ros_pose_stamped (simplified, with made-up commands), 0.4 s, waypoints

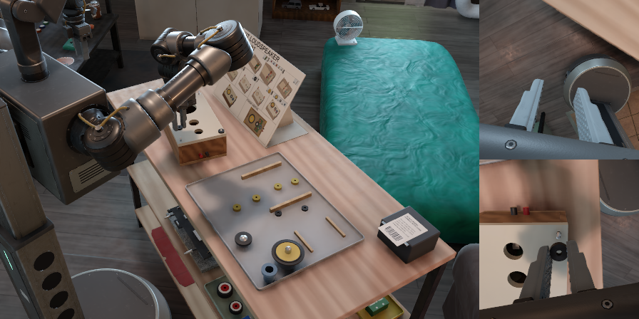R 425 -77 961, 0 0 -100, -97 24 0, 19. L 402 400 1052, 0 0 -100, -3 -100 0, 36. Base. Camera -399 -1089 1892, 57 52 -64, 68 -74 1
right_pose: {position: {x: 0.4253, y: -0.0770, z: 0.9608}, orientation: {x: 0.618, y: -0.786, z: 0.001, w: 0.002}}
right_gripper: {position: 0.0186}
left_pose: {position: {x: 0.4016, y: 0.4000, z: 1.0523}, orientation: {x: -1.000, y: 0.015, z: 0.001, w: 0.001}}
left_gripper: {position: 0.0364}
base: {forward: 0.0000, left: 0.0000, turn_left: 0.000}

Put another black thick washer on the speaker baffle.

right_pose: {position: {x: 0.4257, y: -0.0775, z: 0.9290}, orientation: {x: 0.618, y: -0.786, z: 0.001, w: 0.002}}
right_gripper: {position: 0.0112}
left_pose: {position: {x: 0.4015, y: 0.4001, z: 1.0524}, orientation: {x: -1.000, y: 0.015, z: 0.001, w: 0.000}}
